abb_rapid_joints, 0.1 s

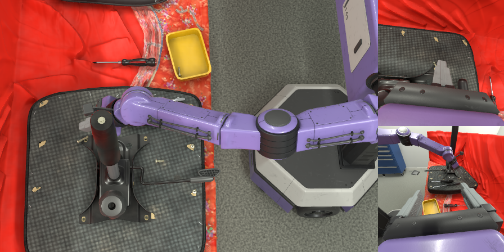R joints 136 38 10 80 67 -91 77, 574 -231 330, 9 96 -26, 98 -4 20, 94. L joints 94 16 59 44 81 41 24, 802 192 152, 67 -4 -74, -6 -100 0, 0. Torso joints 671. Camera 616 759 1609, -5 -36 -93, -100 2 5
T_ROB_R: MoveAbsJ [135.6,38.3,10.4,79.5,67.1,-91.1,77.2], vmax, fine, tool0;
T_ROB_R: g_MoveTo 94.0;
T_ROB_L: MoveAbsJ [94.3,16.3,59.3,44.4,81.2,40.7,23.7], vmax, fine, tool0;
T_ROB_L: g_MoveTo 0.0;
Set_torso [671.4];

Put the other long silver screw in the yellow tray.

T_ROB_L: MoveAbsJ [94.4,16.4,59.2,44.6,81.1,40.7,23.8], vmax, fine, tool0;
T_ROB_L: g_MoveTo 0.2;
